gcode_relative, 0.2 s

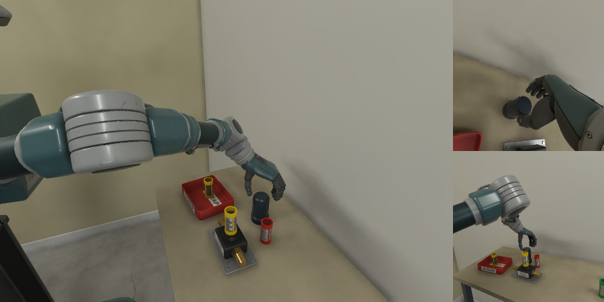R 686 -73 105, 0 -1 -100, 97 -22 0, 57, tips 15 12 125, 21 84 126, 4 84 126, -13 84 122, -27 85 109. Base. Camera 455 -589 535, 21 86 -46, 97 -24 -1

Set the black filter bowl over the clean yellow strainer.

G91 G1 X-0.6 Y-0.1 Z-23.6 A0.0 B0.0 C0.0 S55.9
M100 (thumb) 0.1 0.3 0.0
M100 (middle) 0.0 -0.9 0.0
